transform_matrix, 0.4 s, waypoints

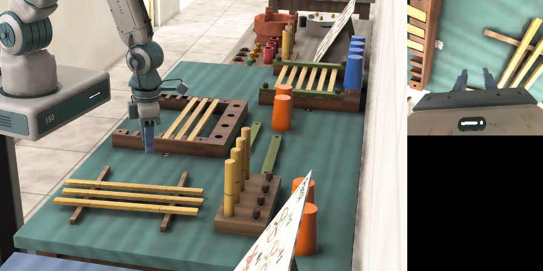R 449 -41 860, 0 0 -100, 64 -77 0, 36. Base. Camera 1252 -1343 1542, -41 82 -40, 89 45 0
matrix: 0.770 0.638 0.000 0.449 0.638 -0.770 -0.002 -0.041 -0.001 0.002 -1.000 0.860; gripper: 0.036
base: 0.000 0.000 0.000

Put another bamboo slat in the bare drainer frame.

matrix: 0.952 0.305 0.001 0.472 0.305 -0.952 -0.005 -0.146 -0.001 0.005 -1.000 0.835
